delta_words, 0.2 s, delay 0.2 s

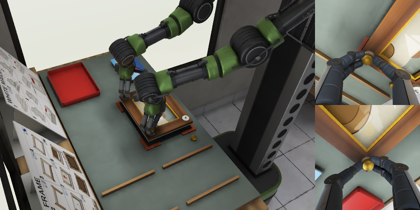R -83 927 985, -1 99 -16, -16 -16 -98, 16, tips 0 -17 144, 12 14 146, -12 17 146. L 21 927 797, -7 99 -14, 52 15 84, 16, tips 0 18 145, 12 -14 146, -12 -16 145. Base. Camera 1886, 3 71 70, 100 -5 0

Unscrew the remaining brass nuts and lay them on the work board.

R left 4 up 2 ccw 65 tipleft 1 close 15t500509497i500495498m500496499 L up 1 near 1 tipaway 1 ccw 65 tipleft 1 close 15t500490497i500506498m500503499 B500500500
